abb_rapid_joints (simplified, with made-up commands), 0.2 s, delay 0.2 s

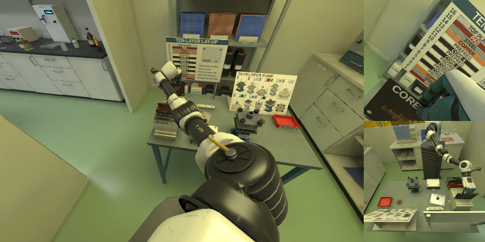R joints 55 33 39 -16 -53 43, 596 -679 252, 16 -27 -95, 50 -81 32, 0, tips 15 42 124, 20 53 126, 5 53 124, -12 53 121, -27 50 109. Torso joints 442. Base. Head -52 46. Camera 44 -70 706, 43 -54 -72, -78 -62 0
MoveAbsJ [54.6,33.1,39.4,-16.3,-53.0,42.7], v10, fine, tool0;
g_MoveTo 0.0;
Set_thumb [15.5,42.4,123.6];
Set_index [20.0,52.9,125.8];
Set_middle [4.6,53.0,124.2];
Set_ring [-12.3,52.8,121.3];
Set_little [-27.0,49.7,109.0];
Set_torso [441.6];
Set_base [0.0,0.0,0.0];
Set_head [-51.7,45.8];

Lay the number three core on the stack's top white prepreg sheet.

MoveAbsJ [37.5,35.9,64.8,-20.1,-56.9,49.3], v600, fine, tool0;
Set_thumb [19.6,76.6,103.6];
Set_index [18.9,30.3,113.9];
Set_middle [4.8,44.7,119.9];
Set_ring [-12.0,49.1,119.5];
Set_little [-27.8,50.5,109.7];
